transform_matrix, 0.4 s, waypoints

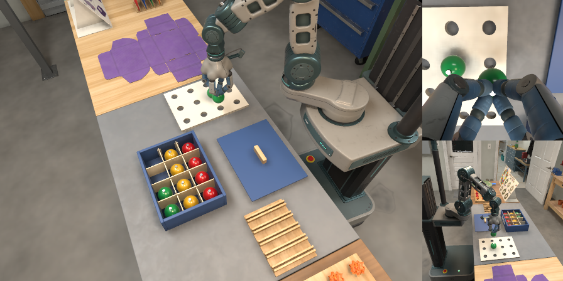R 424 -253 126, 0 0 -100, 66 75 0, 7, tips 0 -13 157, 13 0 157, 0 13 157, -14 0 157. Base. Camera 662 509 931, -14 -56 -82, -94 33 -7
matrix: -0.754 0.657 0.003 0.424 0.657 0.754 -0.002 -0.253 -0.003 0.000 -1.000 0.126; gripper: 0.007; thumb: 0.000 -0.013 0.157; index: 0.013 0.000 0.157; middle: 0.000 0.013 0.157; ring: -0.014 0.000 0.157
base: 0.000 0.000 0.000

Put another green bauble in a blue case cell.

matrix: -0.759 0.651 0.001 0.498 0.651 0.759 0.002 -0.194 0.001 0.002 -1.000 0.156; gripper: 0.000; thumb: 0.000 -0.011 0.157; index: 0.011 0.000 0.156; middle: 0.000 0.010 0.156; ring: -0.010 0.000 0.156
